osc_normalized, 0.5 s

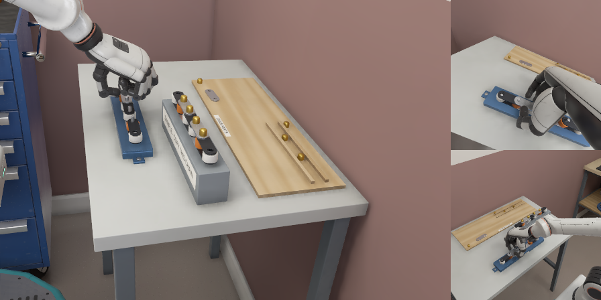R 482 153 892, 1 27 -96, 100 -3 0, 12, tips 24 42 155, 24 91 157, 9 61 103, -14 56 89, -30 55 81. Base. Camera 373 -928 1392, 28 81 -51, 96 -28 8

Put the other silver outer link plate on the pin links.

[0.301, 0.074, 0.115, 0.039, -0.002, 0.024, 0.82, 0.000, 0.000, 0.000, 0.000, 0.000, 0.000, 0.000, 0.004, 0.012, 0.001, 0.005, 0.017, 0.001, 0.001, 0.013, 0.000, 0.000, 0.000]
